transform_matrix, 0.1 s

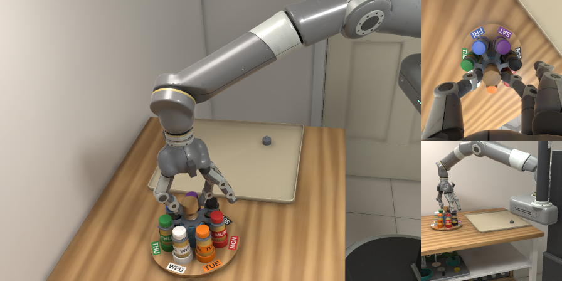R 740 248 141, 0 0 -100, -93 -37 0, 37, tips 0 -31 176, 30 96 176, 0 29 178, -30 95 177. Camera 649 1055 864, 3 -82 -57, -100 2 -8
matrix: 0.370 -0.929 -0.003 0.740 -0.929 -0.370 0.002 0.248 -0.003 0.002 -1.000 0.141; gripper: 0.037; thumb: 0.000 -0.031 0.176; index: 0.030 0.096 0.176; middle: 0.000 0.029 0.178; ring: -0.030 0.095 0.177

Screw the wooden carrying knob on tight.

matrix: 0.418 -0.908 -0.004 0.740 -0.908 -0.418 0.002 0.248 -0.003 0.003 -1.000 0.139; gripper: 0.042; thumb: 0.000 -0.034 0.175; middle: 0.000 0.032 0.178
